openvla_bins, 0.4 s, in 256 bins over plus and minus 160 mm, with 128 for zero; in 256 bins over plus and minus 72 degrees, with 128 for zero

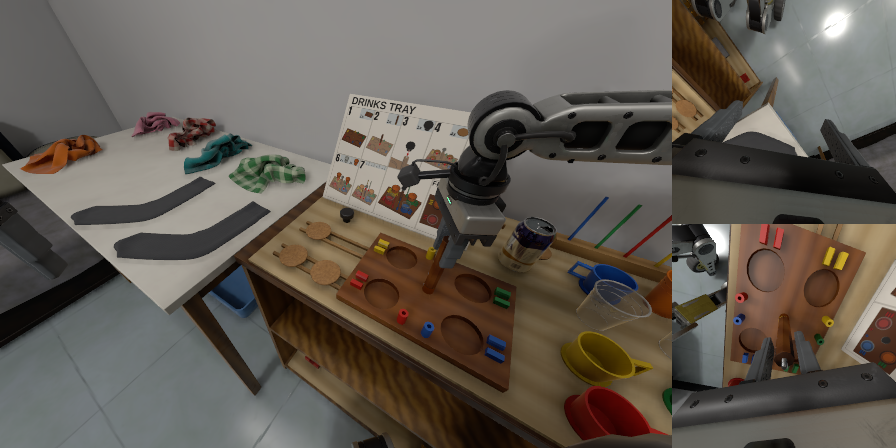R 183 47 404, 0 75 66, 6 -66 75, 30. L -359 52 242, 0 75 66, -98 15 -16, 110. Base. Head -13 41. Camera 442, 0 -75 -66

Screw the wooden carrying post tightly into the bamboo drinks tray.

128 128 128 128 68 75 70 128 128 128 128 128 128 255 128 128 128 128 128
